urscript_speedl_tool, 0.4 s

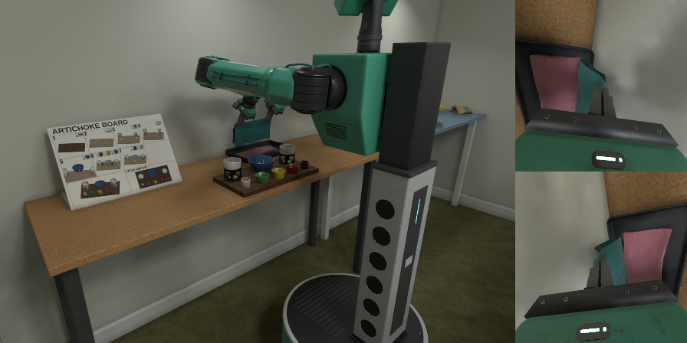R 53 351 1759, -34 83 44, 52 56 -65, 2. L -92 352 1641, -36 83 44, -53 -56 63, 2. Base. Camera 523, 0 35 94, 100 1 0

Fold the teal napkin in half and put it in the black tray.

speedl(in_tool([0.002, 0.009, 0.059, 0.03, 0.01, -0.01]), a=5) # right
rq_move(255) # right
speedl(in_tool([0.001, -0.011, 0.060, -0.01, 0.00, 0.00]), a=5) # left
rq_move(255) # left
set_base([0.000, 0.000, 0.000])
